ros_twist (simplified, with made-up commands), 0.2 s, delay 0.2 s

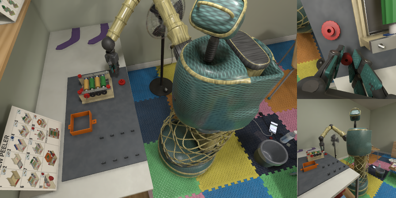R 527 -424 94, 0 1 -100, 87 -49 0, 22. Base. Camera 434 569 1012, -9 -58 -81, -98 20 -4

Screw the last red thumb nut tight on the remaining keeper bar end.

twist: {linear: {x: 0.043, y: 0.024, z: 0.130}, angular: {x: 0.00, y: -0.01, z: 1.32}}
gripper: {position: 0.012}
cmd_vel: {linear: {x: 0.000, y: 0.000}, angular: {z: 0.00}}
